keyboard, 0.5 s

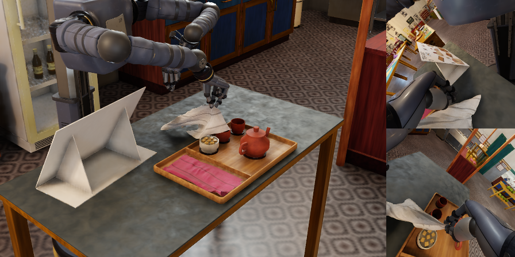R 75 718 1565, 0 100 0, 72 0 70, 0, tips 15 40 123, 24 51 126, 5 53 123, -10 43 56, -22 42 51. L -80 713 1712, 1 100 0, 72 -1 69, 0, tips 15 -44 124, 24 -51 125, 6 -53 125, -10 -40 65, -21 -39 59. Base. Camera 1710, 0 46 89, 100 0 0

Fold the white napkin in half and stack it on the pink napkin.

R> a3 f3 w1 L> thumb 0 5 3 index 1 -2 1 middle 1 -2 1 ring 0 -1 -3 little 0 -1 -2
